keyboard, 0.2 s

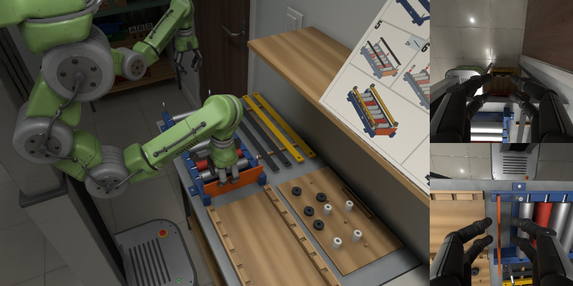R -11 698 609, -4 100 8, -41 -9 91, 30, tips 18 -23 146, 18 23 147, -18 23 147, -18 -24 147. L -141 676 1204, 0 100 0, 92 0 39, 31, tips 18 24 146, 18 -23 147, -18 -24 147, -18 24 147. Base. Camera 799, -3 68 73, 100 5 0

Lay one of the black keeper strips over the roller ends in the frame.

R> d6 r7 w18 k1 q6 l1 x1 L> d19 f6 s12
